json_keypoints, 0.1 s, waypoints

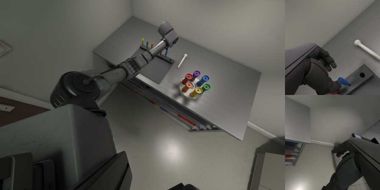R 486 -386 1225, 0 0 -100, 100 0 0, 96, tips 15 -12 123, 26 105 124, 5 106 125, -16 106 122, -40 102 103. L 619 584 1011, -1 0 -100, -87 -50 0, 32, tips 15 -23 124, 23 -70 125, 5 -71 125, -11 -40 66, -27 -37 59. Base. Head 69 69. Camera 180 52 1613, 13 34 -93, 93 -36 0
{"right": {"points": [485.6, -385.8, 1345.1, 427.7, -385.6, 1225.1, 543.7, -385.6, 1225.1], "thumb": [15.0, -12.1, 123.1], "index": [25.9, 105.4, 124.4], "middle": [5.0, 106.3, 125.3], "ring": [-16.1, 106.2, 121.7], "little": [-39.7, 102.0, 103.2]}, "left": {"points": [619.3, 583.8, 1130.8, 595.9, 571.3, 1010.8, 641.4, 597.3, 1010.7], "thumb": [15.1, -23.1, 124.3], "index": [22.6, -70.1, 125.0], "middle": [5.0, -71.0, 125.4], "ring": [-11.3, -40.1, 65.8], "little": [-27.0, -37.2, 59.1]}, "base": [0.0, 0.0, 0.000], "head": [1.199, 1.199]}

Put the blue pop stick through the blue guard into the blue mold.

{"right": {"points": [485.9, -385.9, 1344.4, 428.0, -385.9, 1224.4, 544.0, -385.9, 1224.5]}, "left": {"points": [616.4, 586.4, 1125.6, 595.1, 575.2, 1005.6, 637.9, 598.6, 1005.7], "thumb": [15.1, -25.1, 123.3], "index": [22.6, -69.3, 125.2], "middle": [5.0, -69.6, 125.4], "ring": [-11.3, -40.6, 65.9], "little": [-27.1, -38.1, 58.3]}, "base": [0.0, -0.6, 0.000], "head": [1.189, 1.198]}
